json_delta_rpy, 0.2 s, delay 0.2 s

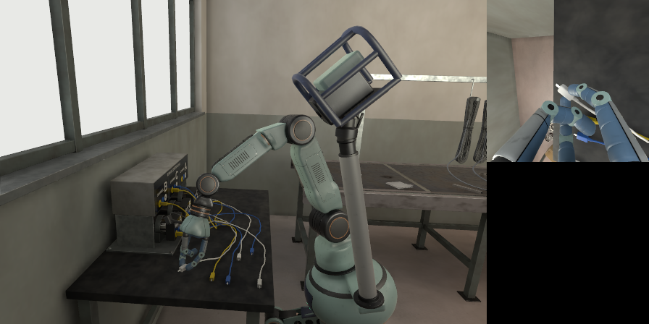R 464 237 70, 21 36 -91, -45 -79 -41, 19, tips 0 28 102, 12 2 148, -11 1 148. Base. Camera 253 1047 599, 5 -97 -24, -100 -6 3

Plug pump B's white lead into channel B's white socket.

{"arm": {"position": {"x": 4.6, "y": -30.0, "z": 33.3}, "rotation": {"roll": 0.2, "pitch": -0.1, "yaw": -6.5}, "grip": 0.03}}
